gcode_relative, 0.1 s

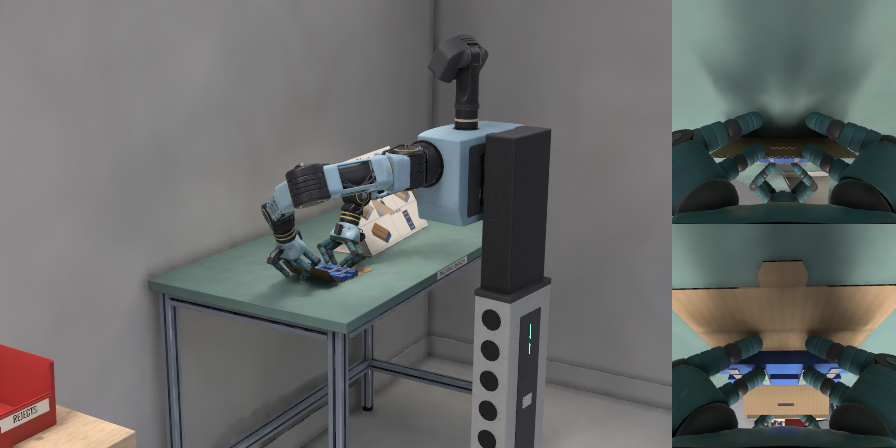R 418 92 868, -3 44 -90, -100 -6 0, 37, tips 19 -26 111, 19 27 111, -19 27 111, -19 -27 111. L 404 264 890, 3 -41 -91, 100 7 0, 37, tips 19 27 111, 19 -27 111, -19 -27 111, -19 27 111. Base. Camera -1290 2094 1684, 63 -74 -25, -76 -65 -1

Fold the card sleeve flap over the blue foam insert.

T1 G91 G1 X0.0 Y0.0 Z0.0 A0.0 B0.0 C0.0 S41.7
T2 G91 G1 X0.3 Y-9.2 Z6.8
